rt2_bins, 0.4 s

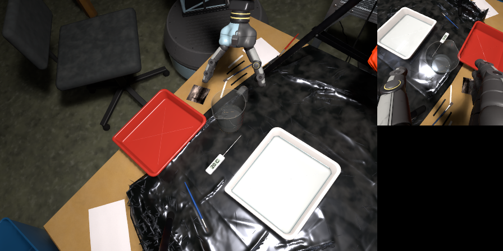R 681 57 196, 60 -19 -78, -29 -96 0, 152, tips 0 -92 176, 30 90 178, 0 90 178, -30 90 178. Camera 1229 25 985, -44 -14 -89, 4 98 -18

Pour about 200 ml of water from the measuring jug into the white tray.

0 126 129 127 129 131 126 0 128 128 128 128 128 128 128 128 128 128 128 128
